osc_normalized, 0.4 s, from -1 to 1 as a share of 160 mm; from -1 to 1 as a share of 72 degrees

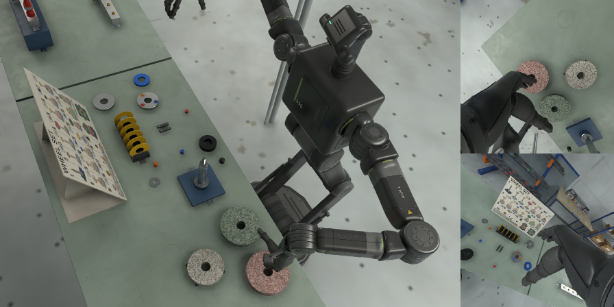R 319 -429 1360, 0 0 -100, 100 0 0, 96, tips 15 -12 123, 21 106 124, 4 106 125, -13 107 122, -28 104 102. L 394 318 1046, 8 -75 -66, 0 -66 75, 96, tips 15 12 123, 21 -106 124, 4 -106 125, -13 -107 122, -28 -104 102. Base. Camera 849 648 2294, -35 -45 -82, -88 47 11

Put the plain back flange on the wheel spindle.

[0.000, 0.000, 0.000, 0.000, 0.000, 0.000, -0.74, 0.000, 0.000, 0.000, -0.026, 0.000, 0.000, 0.003, -0.280, -0.103, 0.003, -0.226, -0.037, 0.013, -0.141, 0.031, 0.000, 0.000, 0.000, 0.000, 0.000, 0.000, -1.00, 0.000, 0.000, 0.000, 0.000, 0.000, 0.000, 0.000, 0.000, 0.000, 0.000, 0.000, 0.000, 0.000, 0.000, 0.000, 0.000, 0.000, 0.000]
